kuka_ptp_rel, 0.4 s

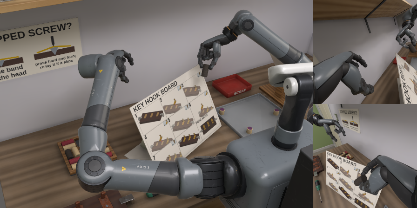R joints 70 59 -31 97 106 -83 37, 570 -85 1081, -40 41 -82, 84 53 -14, 9, tips 16 28 123, 25 62 125, 6 45 63, -13 42 57. L joints 54 85 -26 103 117 -50 2, 620 229 1107, 18 -50 -85, -77 46 -43, 38, tips 17 -9 124, 27 -83 125, 6 -44 74, -13 -40 66. Torso joints 518. Base. Camera -441 627 1793, 72 -35 -60, -43 -90 1

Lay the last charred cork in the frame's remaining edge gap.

R: PTP_REL {A1 11.01, A2 -11.21, A3 -6.68, A4 -10.63, A5 -5.75, A6 1.50, A7 17.91}
R: GRIP(0.0)
L: PTP_REL {A1 1.15, A2 -6.03, A3 3.86, A4 -1.80, A5 7.42, A6 -0.59, A7 -8.35}
L: GRIP(38.4)
SET_torso({t1 -2.1})
